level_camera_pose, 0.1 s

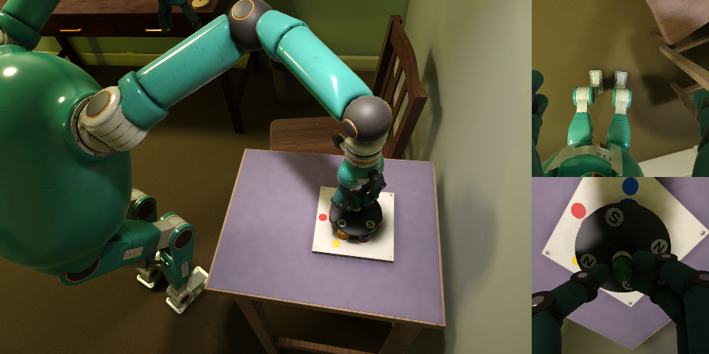R 98 669 409, -1 100 0, 87 1 49, 18, tips 0 -18 145, 12 18 146, -12 16 146. L -289 561 903, 0 100 0, 80 0 -60, 126, tips 0 75 145, 12 -74 147, -12 -74 147. Base. Camera 768, -10 80 58, 99 13 0
R525667352499600500587501549018t500500500i500500500m500500500 L428640476500600500580500440126t500500500i500500500m500500500 B500500500

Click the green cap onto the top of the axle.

R524664352499600500587501549056t500478500i500521500m500522500
